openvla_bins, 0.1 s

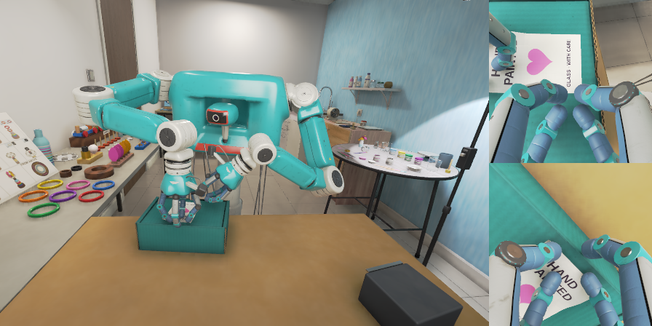R -165 141 569, -6 96 29, -100 -4 -8, 29, tips 0 -20 123, 22 0 123, 0 23 123, -21 0 123. L -113 93 657, -75 62 24, -44 -74 52, 14, tips 0 14 122, 13 0 121, 0 -13 121, -13 0 121. Base. Camera 425, 6 -94 -32

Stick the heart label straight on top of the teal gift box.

128 128 128 128 128 128 72 128 128 128 128 128 128 128 128 128 127 128 128 122 128 130 128 126 126 1 128 131 130 133 128 131 128 123 131 124 128 131 128 128 128
